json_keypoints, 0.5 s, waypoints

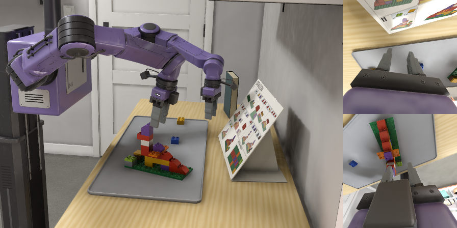R 454 -128 202, -18 6 -98, -28 -96 -1, 42. L 606 269 112, 0 0 -100, -28 -96 0, 42. Base. Camera 688 -1427 655, -14 94 -31, 99 15 3
{"right": {"points": [476.3, -135.7, 320.1, 462.8, -98.8, 202.6, 445.8, -157.9, 202.1]}, "left": {"points": [606.1, 268.3, 231.8, 596.8, 238.8, 111.7, 614.5, 298.4, 111.8]}, "base": [0.0, 0.0, 0.000]}

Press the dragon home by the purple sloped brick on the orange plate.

{"right": {"points": [487.2, -232.8, 337.8, 471.9, -196.5, 220.3, 455.0, -255.7, 220.4]}, "left": {"points": [605.4, 268.0, 231.3, 596.5, 237.9, 111.3, 614.2, 297.5, 111.2]}, "base": [-0.1, 0.0, 0.000]}
